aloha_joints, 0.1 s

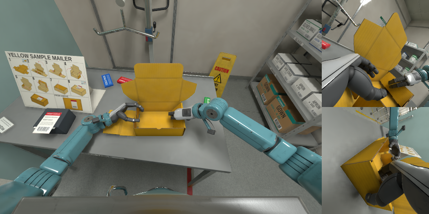R joints 34 34 -51 100 53 -48 -54, 475 -97 906, 48 0 -88, 2 100 1, 35, tips 15 23 124, 21 73 125, 4 75 125. L joints 20 23 -22 65 125 -58 -27, 464 105 944, -22 -97 -14, -96 24 -13, 45, tips 15 -17 125, 21 -77 126, 4 -76 125. Torso joints 403. Base. Head 0 52. Camera 113 0 1452, 62 0 -79, 0 -100 0
[0.351, 0.395, -0.381, 1.133, 2.182, -1.015, -0.476, 0.47, 0.015, -0.017, 0.125, 0.021, -0.077, 0.126, 0.004, -0.076, 0.125, 0.586, 0.601, -0.892, 1.753, 0.927, -0.840, -0.946, 0.37, 0.015, 0.023, 0.124, 0.021, 0.073, 0.125, 0.004, 0.075, 0.125, 0.403, 0.000, 0.000, 0.000, -0.001, 0.909]

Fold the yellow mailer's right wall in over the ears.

[0.349, 0.387, -0.378, 1.108, 2.185, -1.029, -0.498, 0.50, 0.006, -0.014, 0.123, 0.021, -0.077, 0.125, 0.004, -0.075, 0.125, 0.545, 0.614, -0.898, 1.768, 0.843, -0.753, -0.981, 0.31, 0.015, 0.026, 0.124, 0.021, 0.069, 0.125, 0.004, 0.072, 0.125, 0.402, 0.000, 0.000, 0.000, 0.000, 0.908]
